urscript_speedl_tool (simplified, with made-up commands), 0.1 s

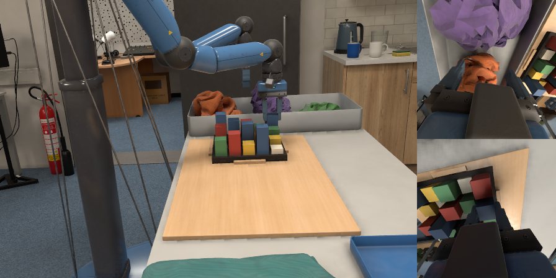R 199 365 1303, 0 100 0, 100 0 -5, 37. L 136 294 1586, 0 100 0, -4 0 -100, 94. Base. Camera 480, -2 32 95, 100 6 0

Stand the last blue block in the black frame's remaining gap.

right: speedl(in_tool([0.000, 0.000, 0.000, 0.00, 0.00, 0.00]), a=5)
right: rq_move(106)
left: speedl(in_tool([0.000, 0.000, 0.000, 0.00, 0.00, 0.00]), a=5)
left: rq_move(0)
set_base([0.000, 0.000, 0.00])
